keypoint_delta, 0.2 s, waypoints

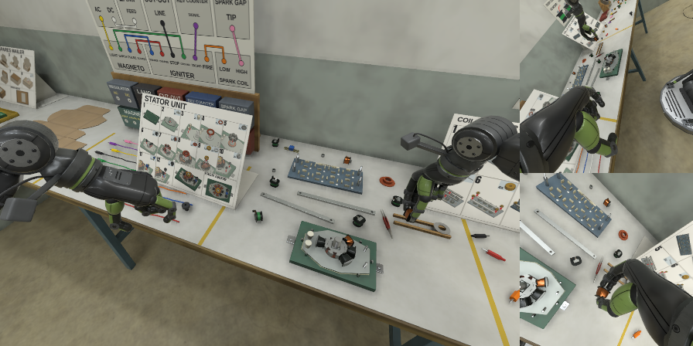R 372 438 362, -14 92 -36, 29 39 88, 20, tips 16 29 124, 23 63 125, 6 63 125, -10 43 56, -22 42 51. L -221 379 277, 0 100 -1, -96 0 -27, 37, tips 15 -11 114, 15 -83 115, 6 -43 74, -10 -40 66, -21 -39 60. Base. Head 6 41. Camera 1385, 0 66 75, 100 0 0

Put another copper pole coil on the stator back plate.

R447498499507509522498496497t501511498i499495498m501496498r500500500l500500500 L500500500496501499504500502t500500500i500500500m500500500l500500500 B500500500 E501500
